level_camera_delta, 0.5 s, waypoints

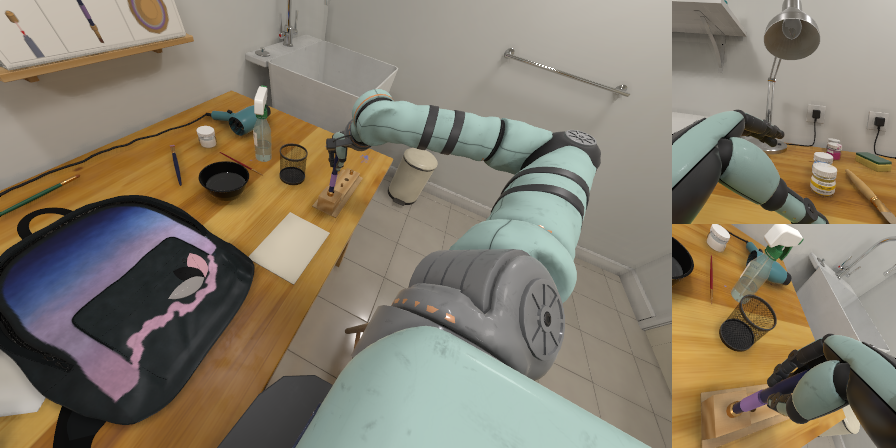R 69 374 509, 0 100 -1, -28 1 96, 4, tips 10 32 103, 21 47 105, 4 50 105. L -457 414 -308, -30 43 85, 91 41 11, 81, tips 13 10 103, 18 -89 104, 3 -89 105. Base. Head -55 43. Camera 533, 14 76 64, 98 -18 0

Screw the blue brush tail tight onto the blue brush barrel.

R500503500501552499496t505519492i497490496m501489495 L500499501500500500500 B500500500 E500500
